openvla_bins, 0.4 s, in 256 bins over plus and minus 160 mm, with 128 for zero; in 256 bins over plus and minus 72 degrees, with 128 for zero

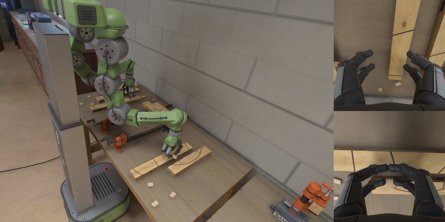R 23 247 1055, -13 85 51, 73 -27 63, 0, tips 18 -8 130, 18 5 130, -18 16 131, -18 -16 131. L -313 -135 1520, -12 85 51, -66 -45 60, 75, tips 18 46 147, 18 -45 147, -18 -44 147, -18 44 147. Base. Camera 807, 13 -85 -52

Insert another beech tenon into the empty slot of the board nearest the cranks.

118 91 178 135 81 100 0 128 128 128 128 128 128 128 128 128 128 128 128 80 99 180 129 127 127 139 128 128 128 128 129 128 128 128 128 128 128 128 128 128 128
